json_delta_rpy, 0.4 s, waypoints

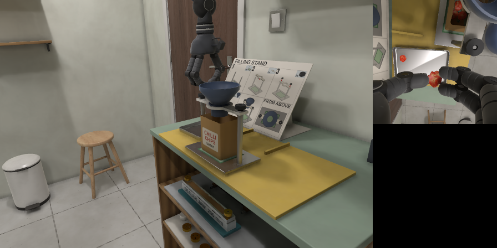R 925 -186 209, 1 0 -100, -93 37 -1, 15, tips 0 -21 159, 15 15 161, -15 17 160. Base. Camera 138 -618 386, 78 53 -34, 54 -84 -5

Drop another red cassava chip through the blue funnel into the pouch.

{"arm": {"position": {"x": -66.9, "y": -69.3, "z": 44.5}, "rotation": {"roll": -0.1, "pitch": 0.8, "yaw": -0.5}, "grip": 0.00, "thumb": {"thumb_x": 0.0, "thumb_y": 2.5, "thumb_z": -1.4}, "index": {"index_x": 0.0, "index_y": -2.0, "index_z": -1.3}, "middle": {"middle_x": 0.0, "middle_y": -2.1, "middle_z": -1.2}}, "base": {"forward": 0.0, "left": -0.1, "turn_left": 0.0}}
